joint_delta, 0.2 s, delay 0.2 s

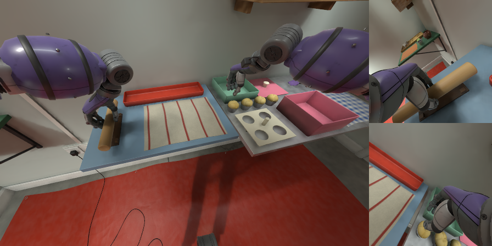R joints 113 67 -75 102 -114 66 -143, 586 -319 103, 0 0 -100, 100 0 0, 26, tips 15 26 124, 21 67 125, 4 67 125, -12 68 122. L joints 133 25 -112 84 81 -105 146, 569 193 57, 0 0 -100, 1 -100 0, 30, tips 16 -23 124, 21 -67 125, 4 -68 125, -13 -68 122. Torso joints 321. Base. Camera 191 -18 399, 65 -15 -75, -23 -97 0

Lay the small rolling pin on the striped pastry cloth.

R497500507501500504499501t500500500i500500500m500500500r500500500 L571448477596494560414485t501484496i500509498m500504499r500503499 T499 B500500500
